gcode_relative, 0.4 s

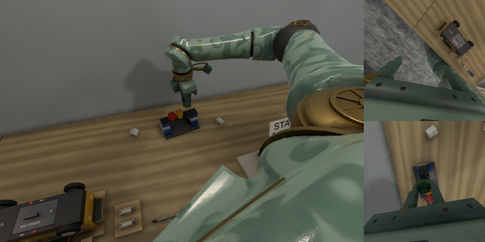R 443 -412 138, -4 -10 -99, -93 37 0, 30. L 372 374 427, 0 0 -100, 0 -100 0, 110. Base. Head -45 50. Camera 110 -54 600, 45 -45 -77, -71 -71 0

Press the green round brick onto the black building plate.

T1 G91 G1 X-0.1 Y0.2 Z-16.5 A-1.0 B0.7 C-0.4 S20.4
